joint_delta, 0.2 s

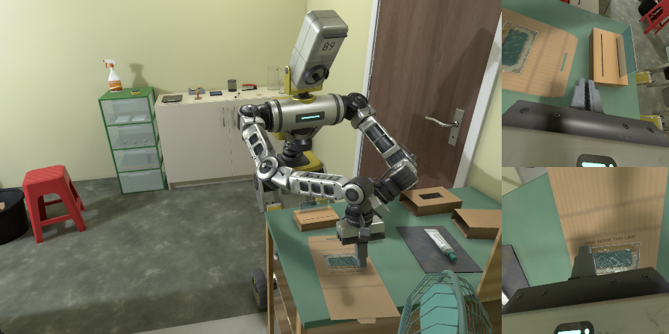R joints 69 3 -50 48 -135 91 43, 619 -70 21, 18 6 -98, -18 -98 -10, 0. L joints 53 17 -47 80 -92 88 -51, 454 -20 39, -24 -67 -70, -97 22 12, 5. Torso joints 338. Base. Camera 1185 -508 638, -87 22 -44, 26 96 -4

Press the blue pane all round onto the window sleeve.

R490504496492499483493501 L500500500498500500499502 B500500500
